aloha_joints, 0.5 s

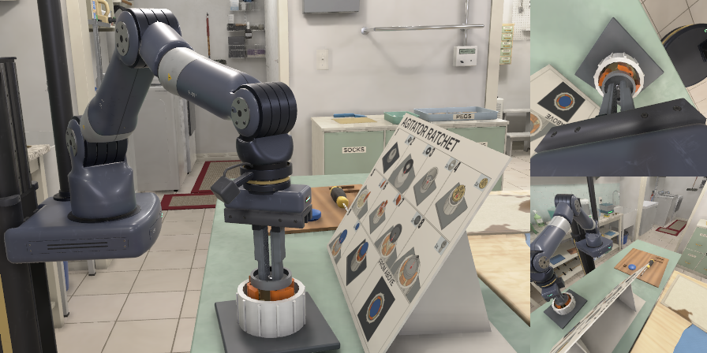R joints 56 60 43 1 77 58, 414 -513 969, 1 0 -100, -92 40 -1, 9. Torso joints 528. Base. Camera 377 -1206 1269, 5 97 -23, 100 -6 -3
[0.972, 1.040, 0.745, 0.013, 1.348, 1.011, 0.08, 0.528, 0.000, 0.000, 0.000]

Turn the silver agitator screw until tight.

[0.971, 1.046, 0.736, 0.011, 1.359, 1.287, 0.00, 0.528, 0.000, 0.000, 0.000]
